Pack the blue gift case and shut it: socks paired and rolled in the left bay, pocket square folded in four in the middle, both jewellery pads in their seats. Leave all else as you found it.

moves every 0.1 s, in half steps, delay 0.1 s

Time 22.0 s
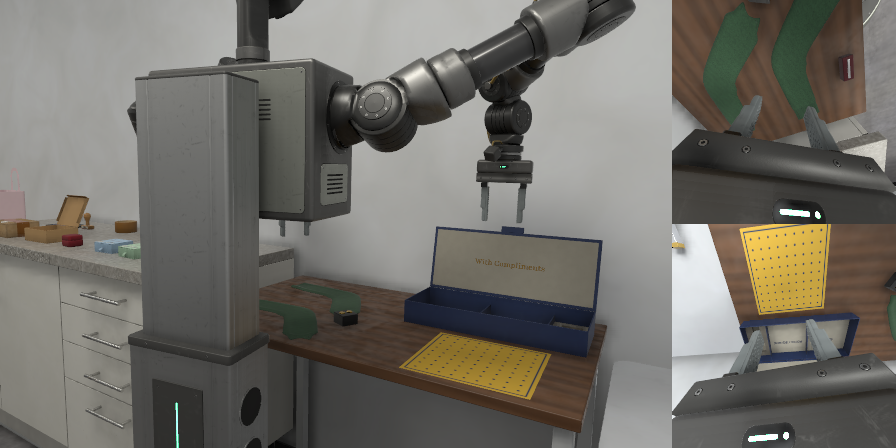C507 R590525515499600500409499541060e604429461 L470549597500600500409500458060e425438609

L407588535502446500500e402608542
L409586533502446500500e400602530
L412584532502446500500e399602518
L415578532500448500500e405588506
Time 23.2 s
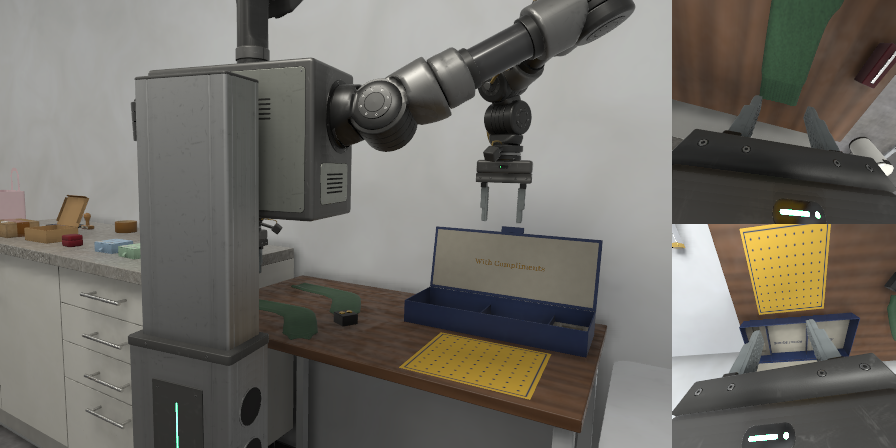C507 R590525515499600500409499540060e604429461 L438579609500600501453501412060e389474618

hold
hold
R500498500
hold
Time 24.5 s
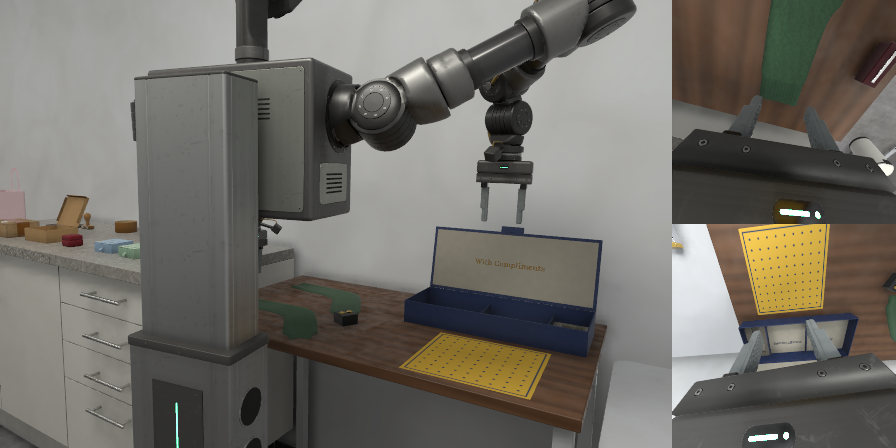C507 R590526515498600501409498540060e604431459 L438579609500600501453501412060e389474618

R504526484507496509500e508536465
R502530486509496509500
R498536486509494511500
R492542487510492513500
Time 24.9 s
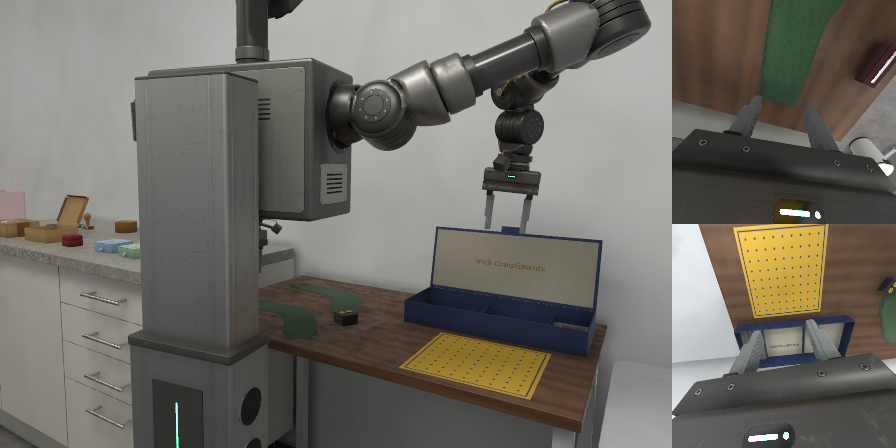C507 R591531512493600506408491538060e606438451 L438579609500600501453501412060e389474618

R485550490512488516500
R476558497514486516500
R465564504516482518500
R454566513518478518500e509604475
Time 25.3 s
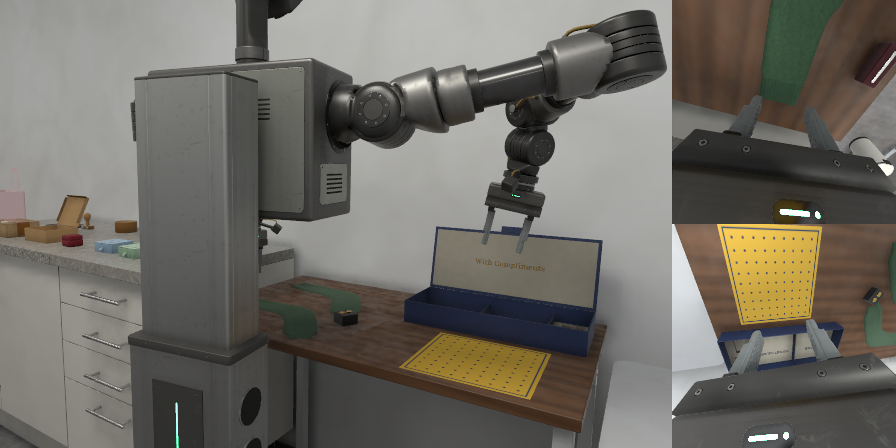C507 R589539510483598512407480531060e609454443 L438579609500600501453501412060e389474618

R441568523520474519500e507616489
R425570533522470521500e505628507
R412570542524464521500e500632520
R396564556526458519500e497632542
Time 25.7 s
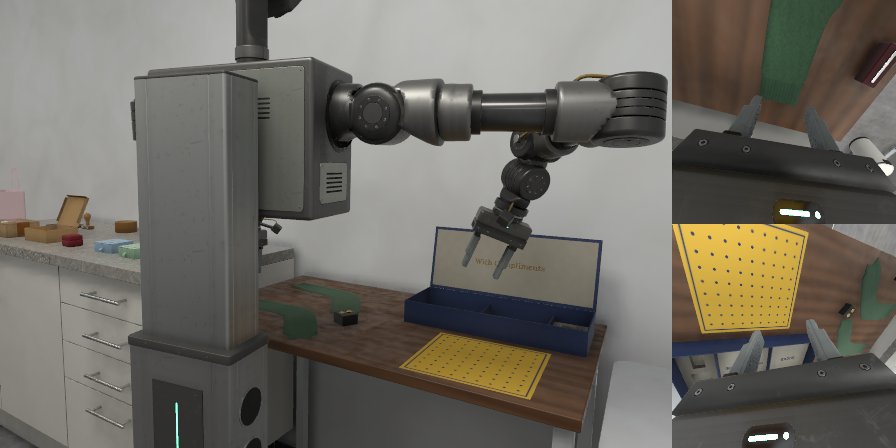C507 R577554514465591521408463510060e610477440 L438579609500600501453501412060e389474618

R382558562528454518500e491630559
R371546569530448516500e487622577
R360538572535442514500e480614594
R352526571537438513500e474602614
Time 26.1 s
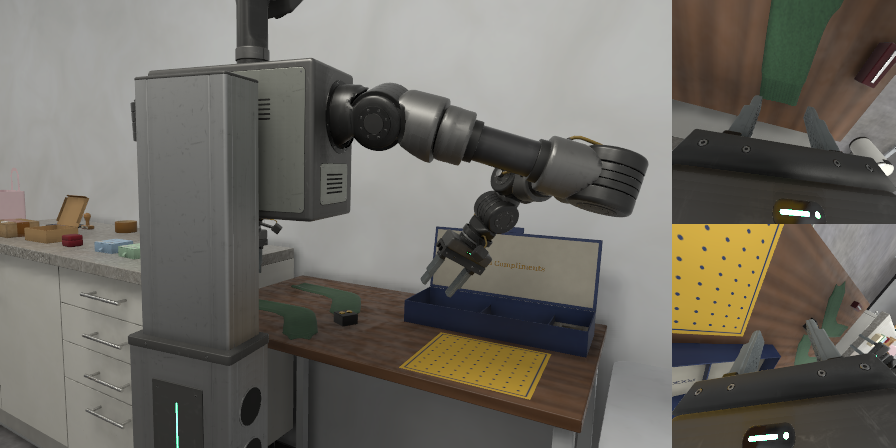C507 R555566526447581524416453472060e609504451 L438579609500600501453501412060e389474618

R345516566537434511500e468588629
R344506559539430507500e462570642
R345498552542428503500e453554651
R350492540542426499500e447534657
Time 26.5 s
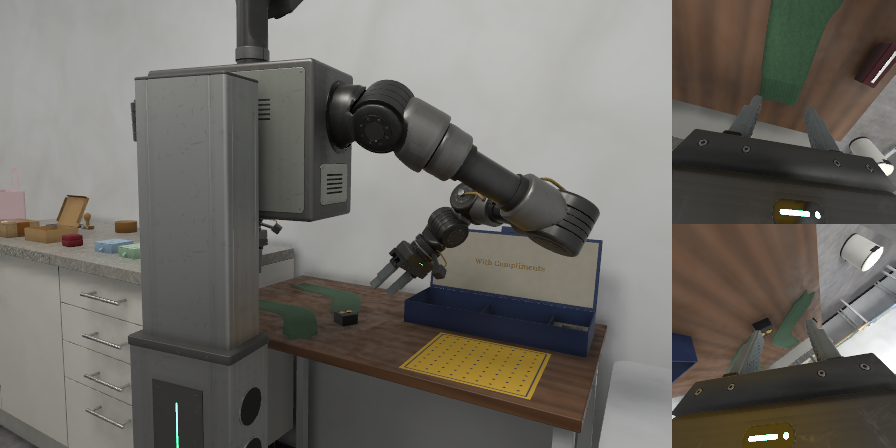C507 R524570539432571515443461428060e603522477 L438579609500600501453501412060e389474618

R358490527543422495500e440516660
R369492514545420491500e434496659
R383496504546420489500e429480653
R398498496544422487500e424464646
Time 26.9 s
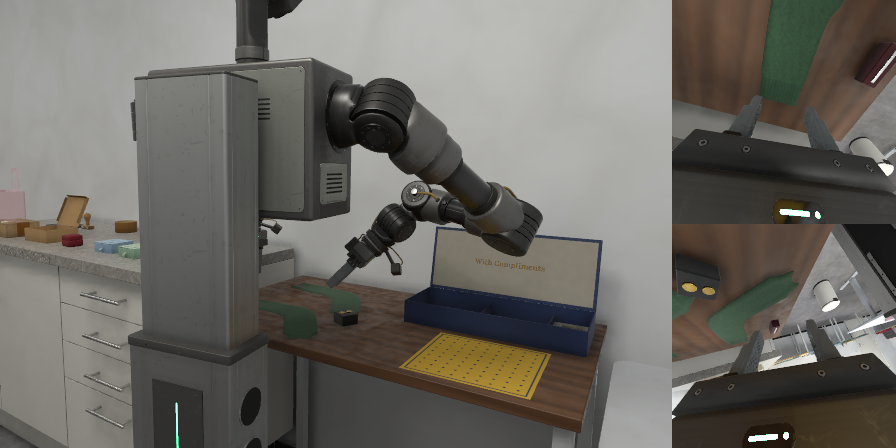C507 R495569546430571499490489401060e591526509 L438579609500600501453501412060e389474618

R417504490542424483500e419452635
R433508488541424481500e414444625
R449514488539424479500e412438612
R467516490537428478500e413430598
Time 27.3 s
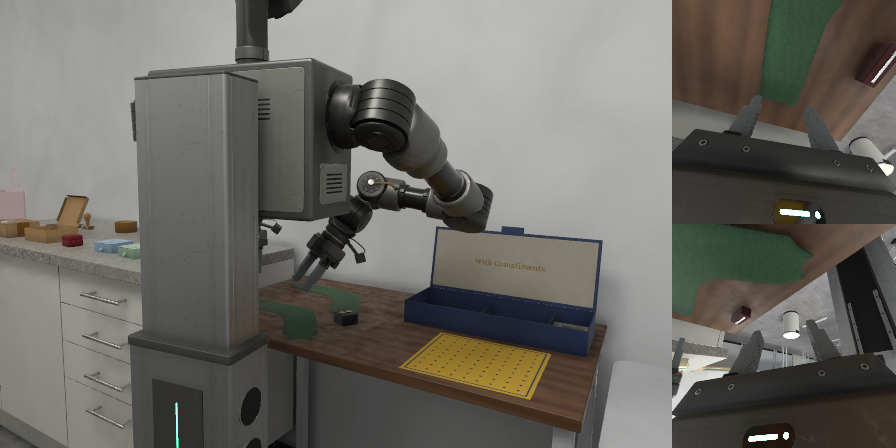C507 R477569544442581486544516412060e575518536 L438579609500600501453501412060e389474618

R481520492535430476500e413426586
R494520497533434476500e415426572
R504520502529438475500e416430560
R511518505527444475500e421436549
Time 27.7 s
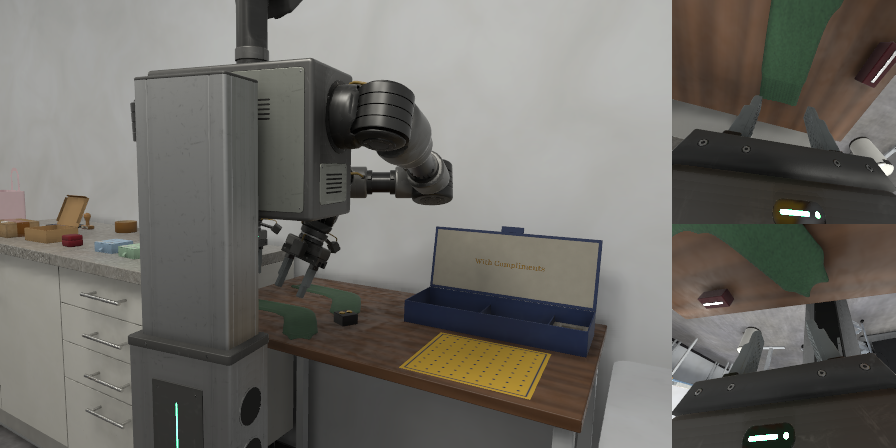C507 R472573542461591484579523443060e558504554 L438579609500600501453501412060e389474618

R517516510523450477500e427442537
R521514513521454478500e434442530
R524512515519460478500e439448525
R522508515517466480500e445460518
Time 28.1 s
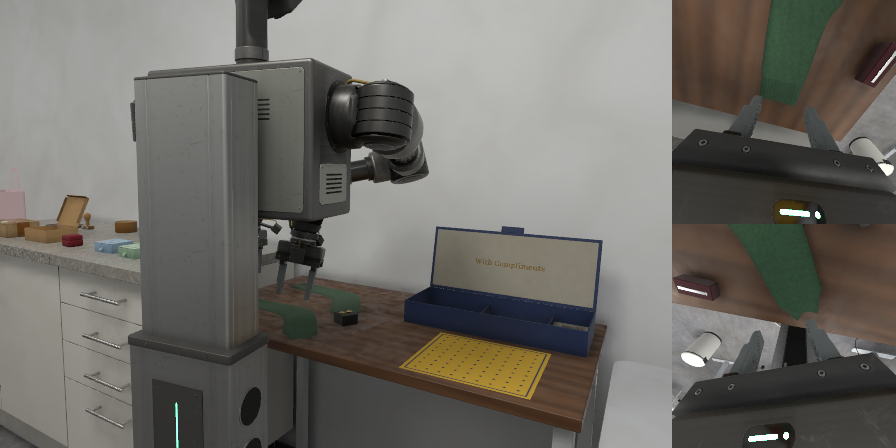C507 R475577544482598490597516481060e543492562 L438579609500600501453501412060e389474618

R518506514512472483500e456466513
R516504514510478487500e467474508
R513502510507484491500e475482505
R507500505505490495500e484492502
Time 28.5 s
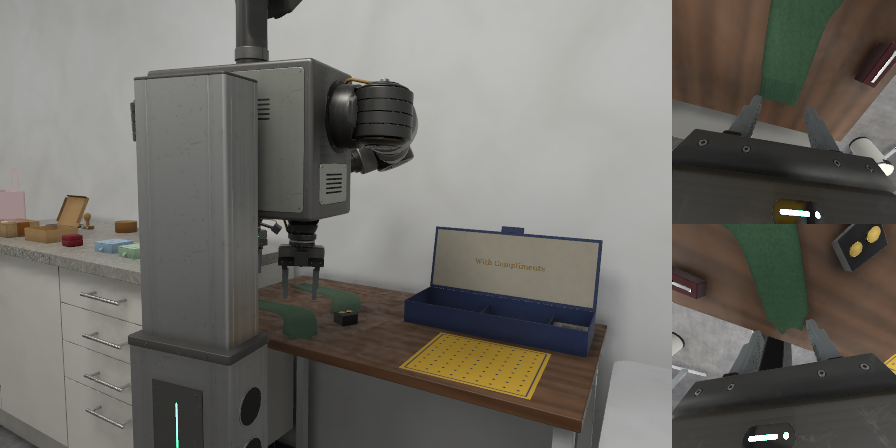C507 R479579547496600498600504505060e534485565 L438579609500600501453501412060e389474618

R504500502e492496501
Re496500500
hold
hold
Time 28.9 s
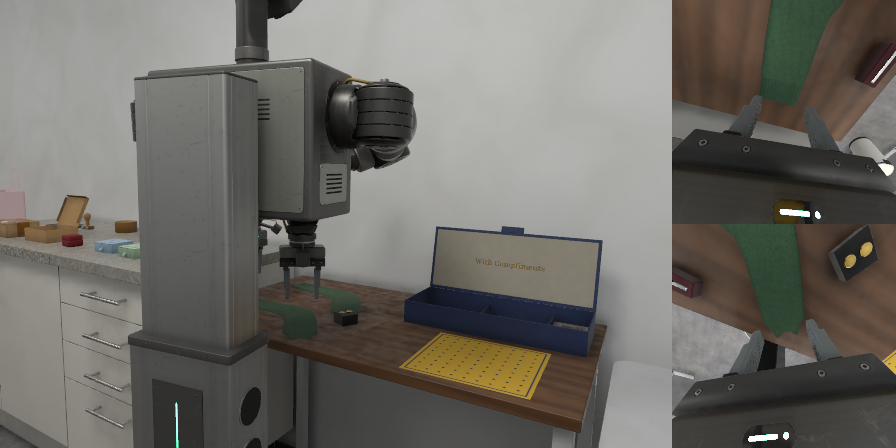C507 R480579548500600500599500512060e532483565 L438579609500600501453501412060e389474618

R500516498500502500480 L502516500500500500480
R498534498 L504534502
R496560500498504500500 L505560505498502500500
R494576499498504500500 L507576507498504500500
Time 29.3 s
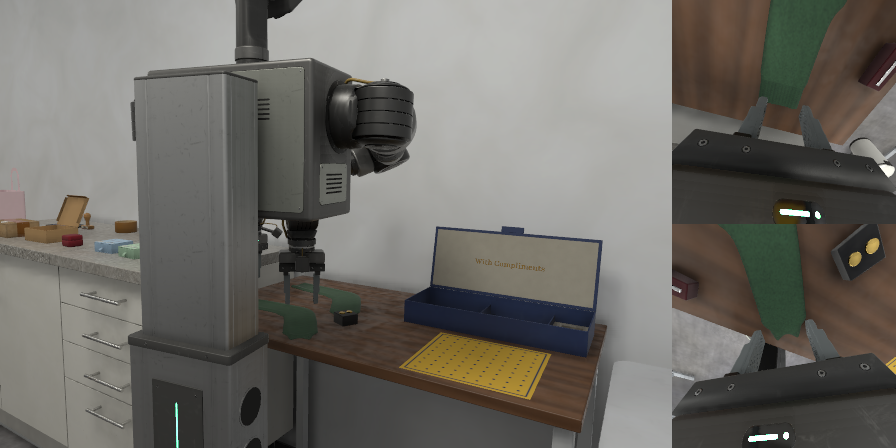C507 R480583548500600500599500511051e532486565 L439583609500600500453500412040e390476618

R496572500500504500500 L505572505
R498554500e501552488 L504554502
R500534498e507542489 L502532500e501536494
R500522498e509534489 L500520498e495530495
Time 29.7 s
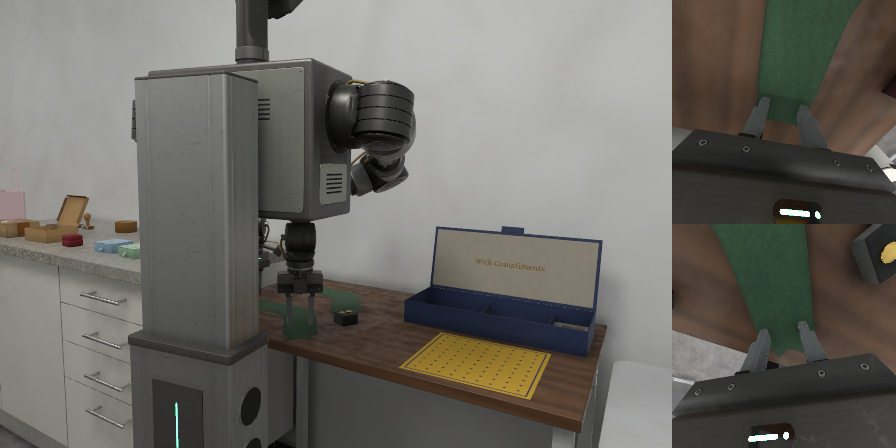C507 R479595548500600500600500508040e531498563 L439595610500600499452499412040e393486618

Re507520493 L500510498e494518497
R500504500 Le498510498
hold
hold
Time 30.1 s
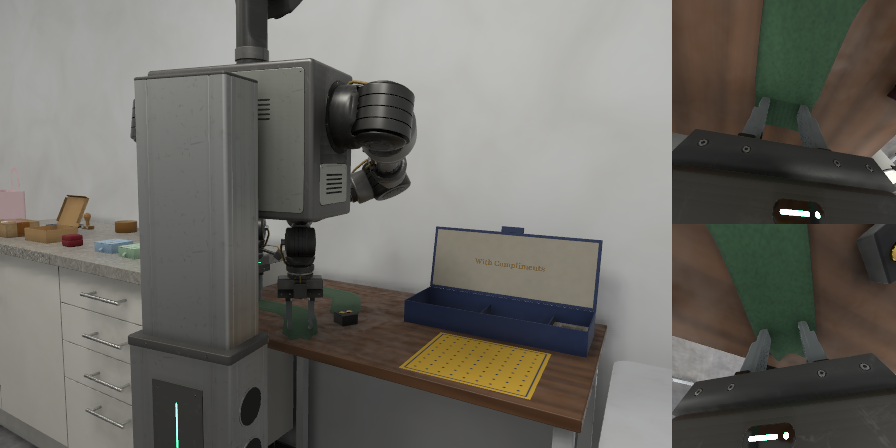C507 R479598548500600500600500508040e532503561 L440598610500600500452500412040e392490617

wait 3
R500502500 L500502500
R500504500 L500504500
R500506500 L500506500
R500506500 L500508500
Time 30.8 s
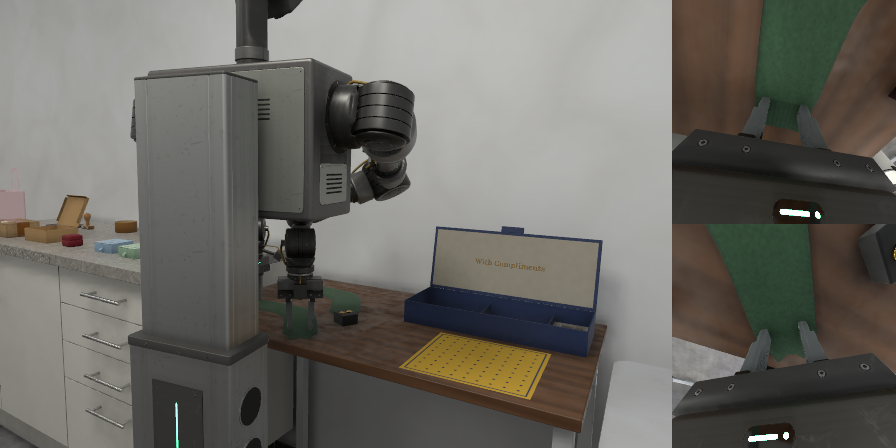C507 R479599548500600500600500508040e532503561 L440599610500600500452500412040e392490617

R500506498 L500508500
R500506498 L500506500
R500508500 L500506500
R500508500 L500506500
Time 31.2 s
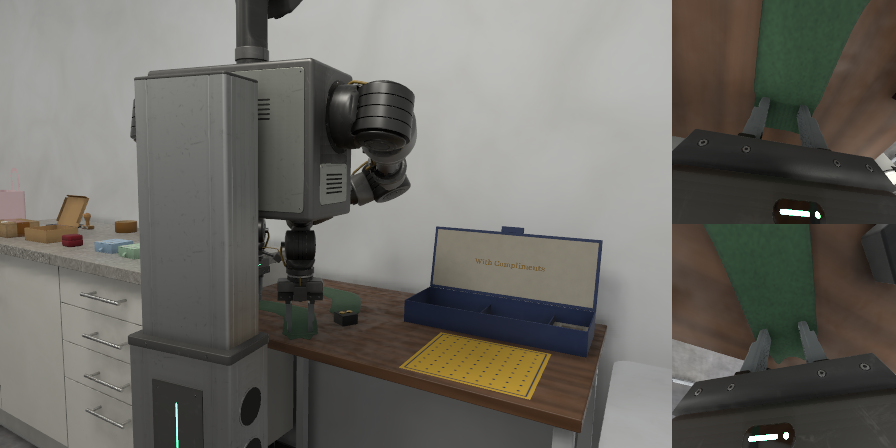C507 R479600548500600500600500508040e532504561 L440600610500600500452500412040e392491617

R500500500 L500498500
hold
R500500500 L500500500
hold
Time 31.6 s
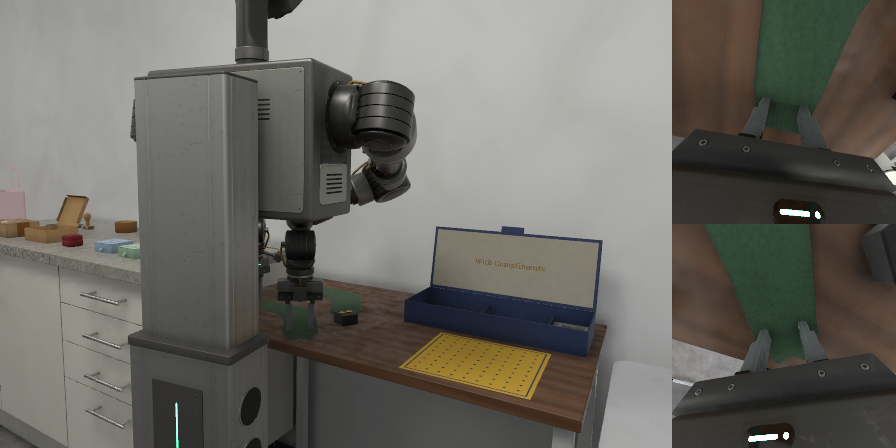C507 R479600548500600500600500508040e532504561 L440600610500600500452500412040e392491617

hold
hold
R502502500 L500502500
R502504500500500500490 L500502500500502502490
R502502502500500500490 L502502498500502502490
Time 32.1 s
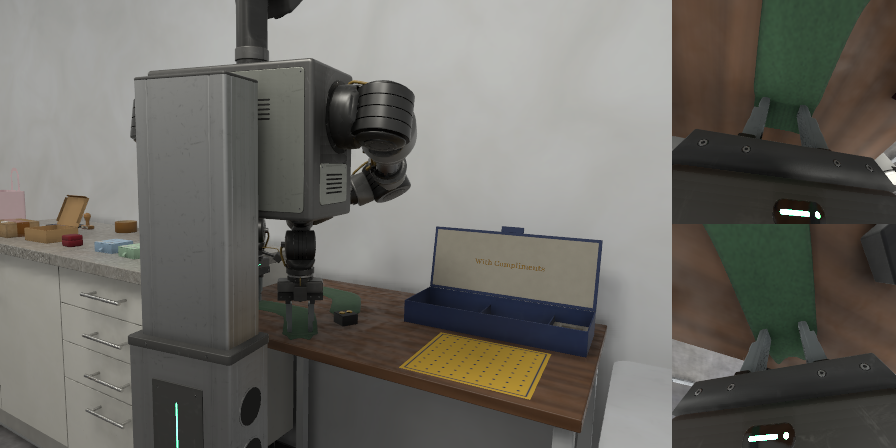C507 R479600548500600500600500508040e532504561 L440600610500600500452500412040e392492617

R502502504500500500490 L504502498500502500490
R502502504500500500490 L502502498500500500490
R500502504500500500490 L502502500500500500490
R500502502500500500490 L500502500500500500490
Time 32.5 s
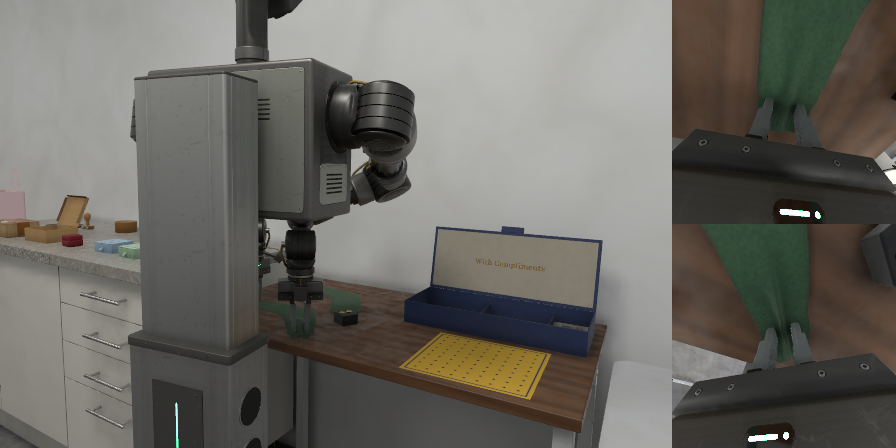C507 R479600548500600500600500508017e533504561 L440600610500600500451500413030e393492617

R500502502500500500491 L500502500500500500490
R502502500500500500494 L500502500500500500490
R502500500 L500500500500500500492
R502486500 L500486500500500500495
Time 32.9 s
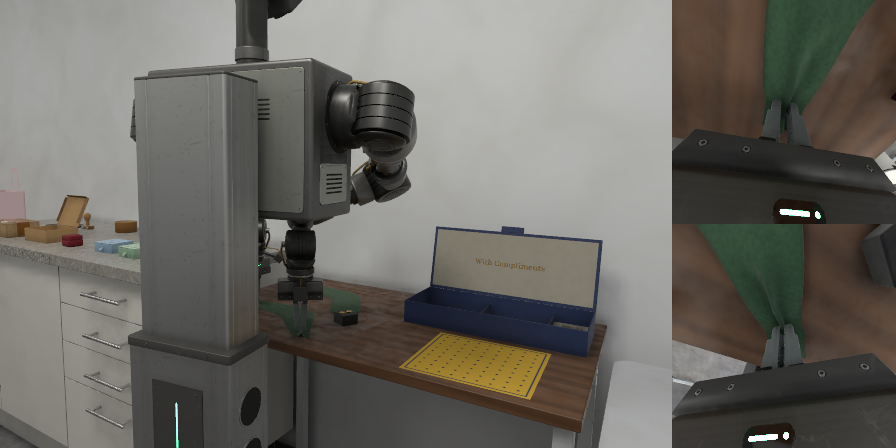C507 R479600548500600500600500508004e533504561 L440600610500600500451500413008e393492617

R500468500 L500466500
R500438500 L500436500
R500414498 L500414500
R500400498e493402521 L500400500
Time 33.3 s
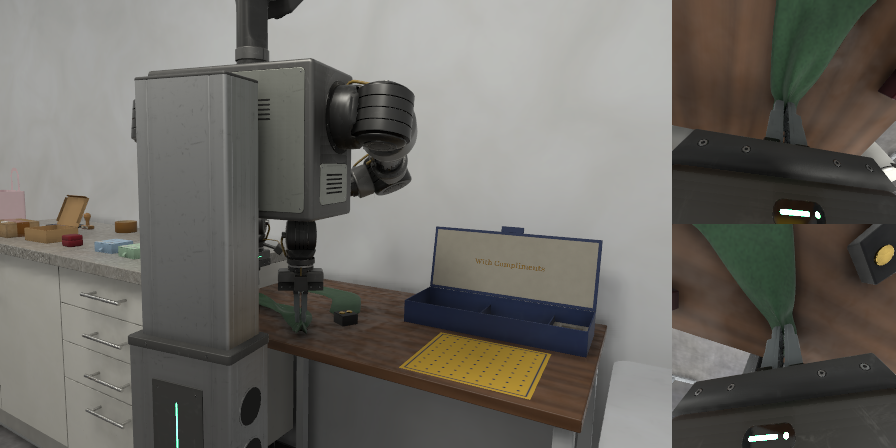C507 R480591549500600500600500508004e533500562 L440591610500600500451500413004e392487618

R500398496e486390518 L498398500
R500398498e490390513 L498398500
R498404498 L498404502
R500422498e496418500 L498424500e495444495
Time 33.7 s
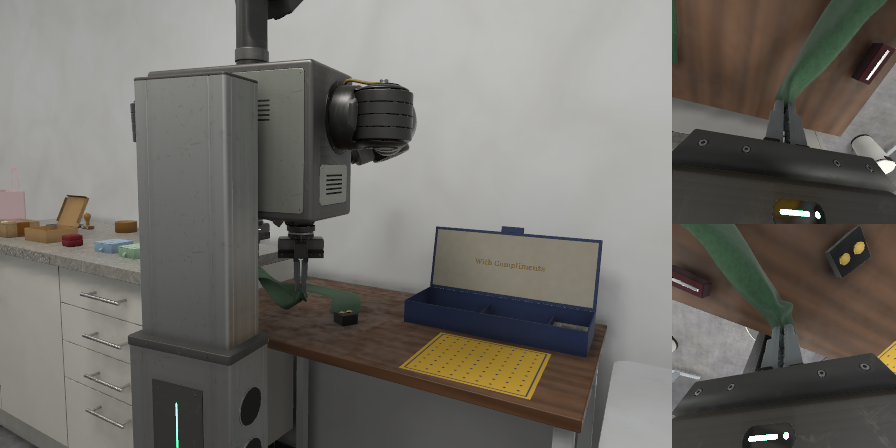C507 R479574548500600500600500508004e532480566 L440574610500600500451500413004e388473618

R500446498e492428497 L500448500e496456498
R500472500e490452497 L500474500
L500492500
hold
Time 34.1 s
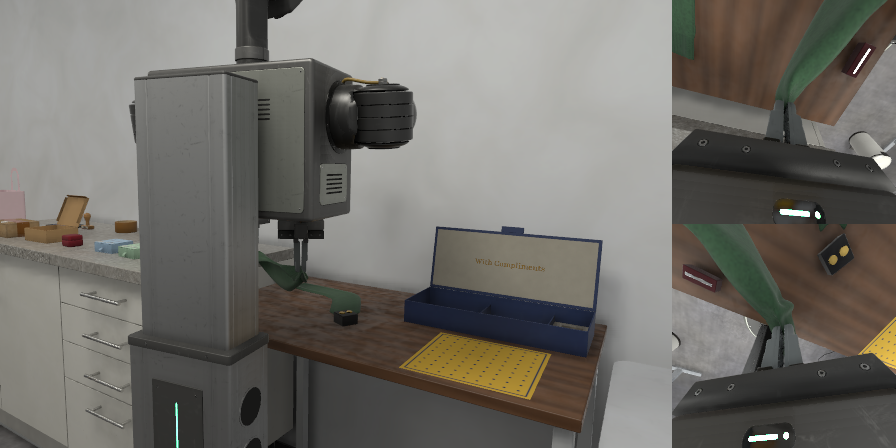C507 R479562548500600500600500508004e531465565 L440562610500600500451500413004e386465617

hold
hold
hold
hold
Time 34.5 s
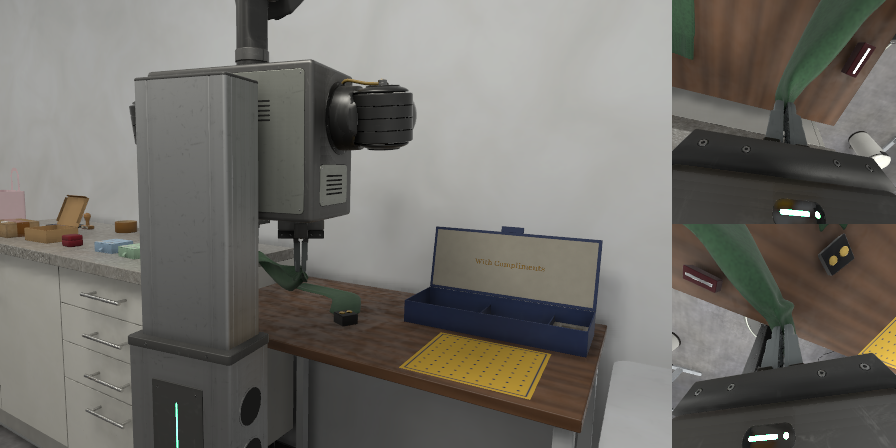C507 R479562548500600500600500508004e531465565 L440562610500600500451500413004e386465617

R500502498
hold
R502500498
L500498500
hold
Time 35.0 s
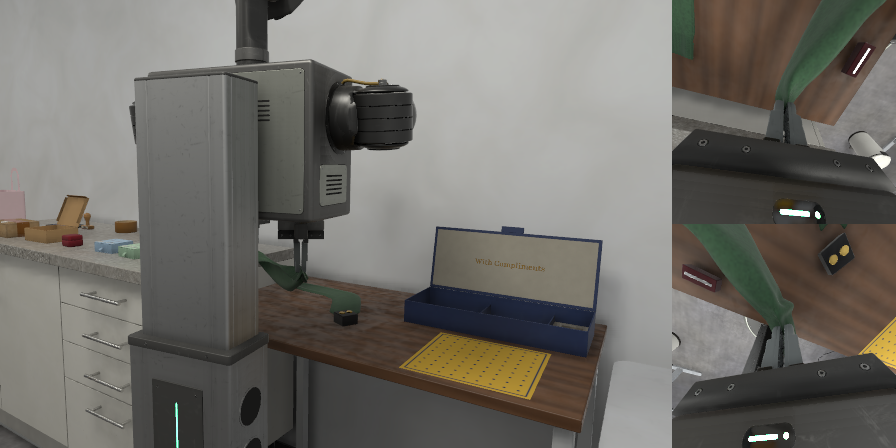C507 R479562548500600500600500508004e531465565 L439562610500600500451500413004e386465617

R500500500
hold
R502500504 L503500504
R514500520504500498500 L514500518504500498500
R527500540507502495500 L530500538506502497500
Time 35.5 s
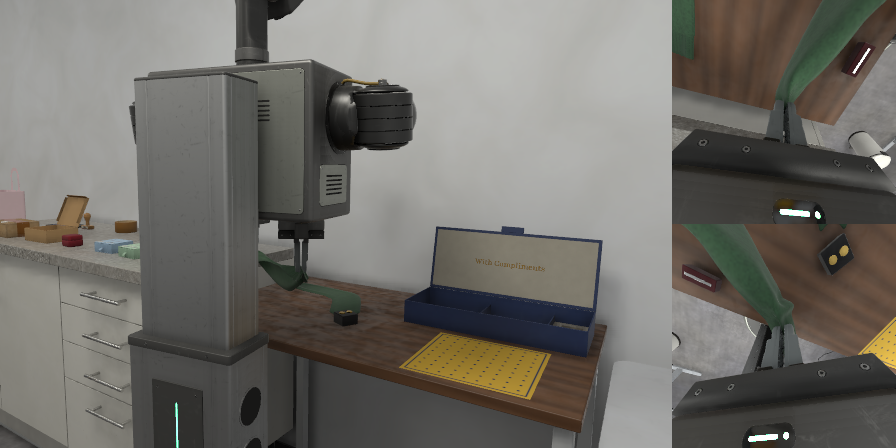C507 R480562548500600500600500508004e531465565 L440562610500600500451500413004e386465617

R546500566511504493500 L553500565511504493500
R558500586515506492500 L570500587515506492500
R568500599519508490500 L577502598517506490500
R570500603519508490500 L580500602519508490500e554502505
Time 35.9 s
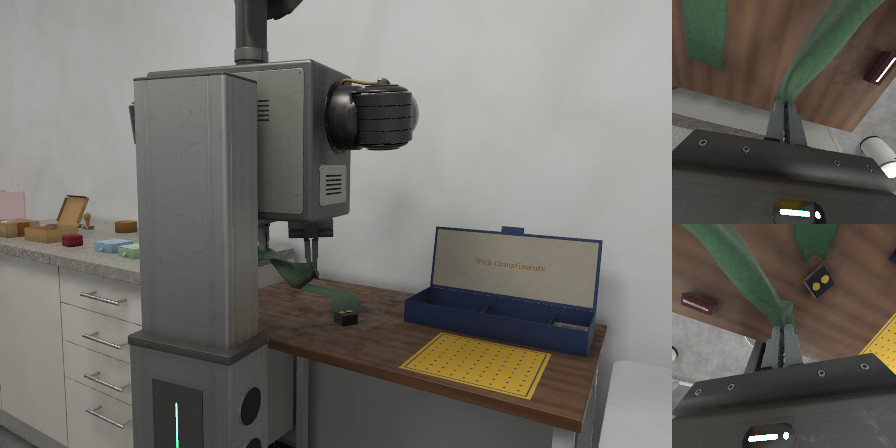C507 R487562560504600507600496506004e537464564 L449562622504600506449507414004e392465618

R570500603519506490500 L580498602519508490500e558502503
R570500603519506490500 L582498605519506490500e560508501
R574502602520506488500 L580500604519506490500e563516500
R575508596520506488500 L580502600520506488500e565520498
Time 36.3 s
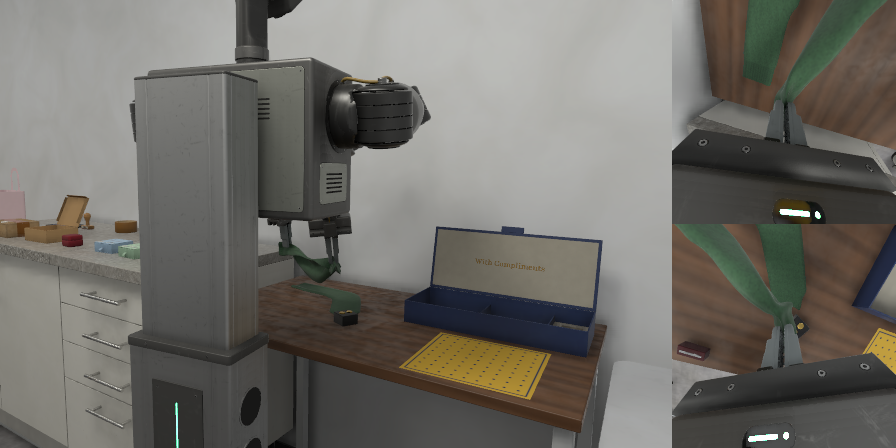C507 R502562581511598519599488500004e544462562 L465562642510598518446521418004e404467619

R580518588519506490500 L585510595520506488500
R582532574517504490500 L591524584520504488500
R572548555515502492500e525534495 L592544568519502490500
R552560537511500495500 L582562550515502492500
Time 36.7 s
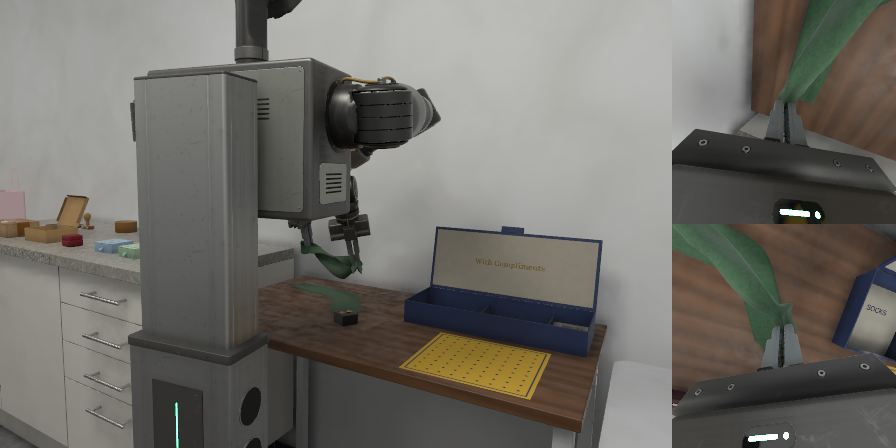C507 R515564597518594529598482495004e550465561 L479563659517595527445532423004e419472618

R520570515504500498500 L540574521
R492572497498500502500 L494576499498500500500
R466568484493500505500 L462574483491500505500
R454562478491500507500 L452568478489500507500
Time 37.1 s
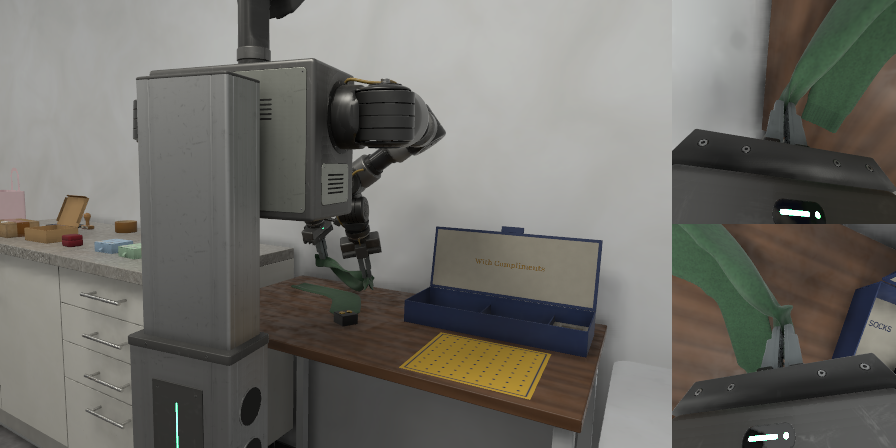C507 R524579603521592533598480493004e551475561 L491578667521592533445539426004e430484614

R454556478489500507500 L455558476491500507500
R460550479489500507500 L458552479491500507500
R462546481489500507500 L460548479489500507500
R466542482491500507500 L464544481489500505500
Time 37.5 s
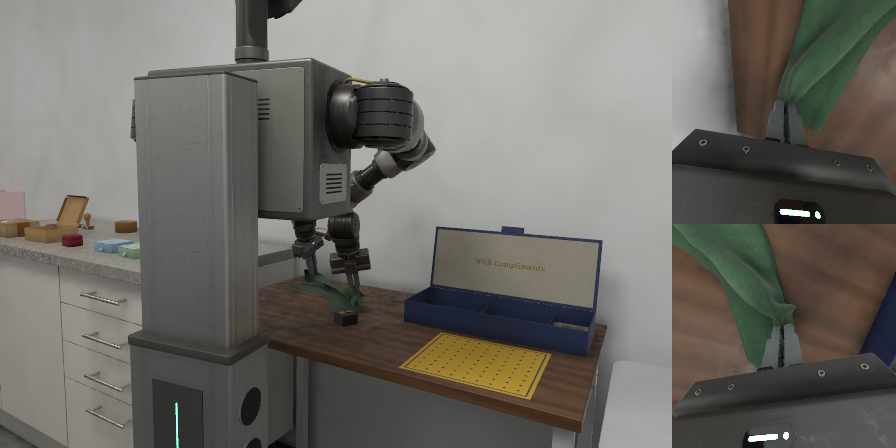C507 R516589600517595527598484494004e546485562 L483589663517595528444532424004e427491614

R471532486493500505500e490538497 L469534486491500505500
R479522489496500503536e495536495 L479524489494500503536
R491510495
R498502498
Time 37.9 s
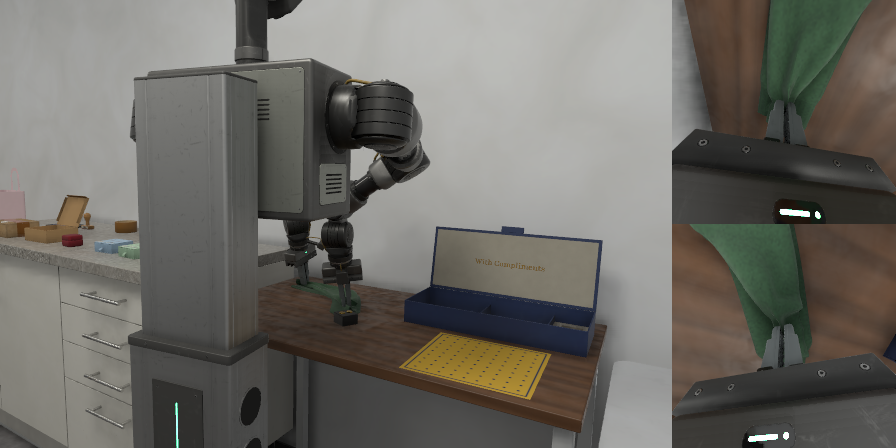C507 R509597596513597521599487495004e544492562 L476597660513597521443525422004e426495614

hold
hold
hold
hold
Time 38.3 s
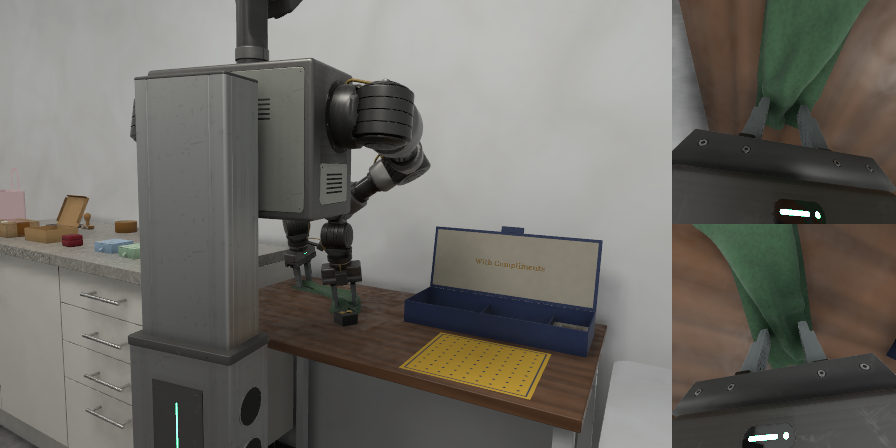C507 R509598596513597521599488495040e544493562 L475598660513597520443524422040e426495614

L500498500
hold
R500498500
hold
hold
